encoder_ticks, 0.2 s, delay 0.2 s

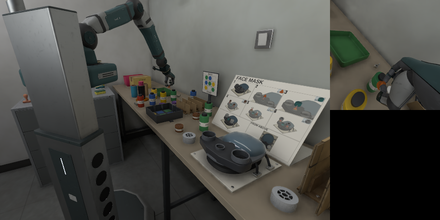R joints 13 58 90 -6 12, 694 -128 126, 5 11 -99, 92 -39 0, 1, tips 18 34 106, 19 56 108, 7 44 63. Torso joints 781. Base. Camera -492 -613 420, 85 38 -36, 40 -92 -3
2200,2710,3071,1980,2182,1,18,34,106,19,56,108,7,44,63,781,0,0,2048

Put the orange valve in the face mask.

2287,2632,3251,1881,2180,0,18,39,104,20,51,105,7,44,63,781,0,0,2048
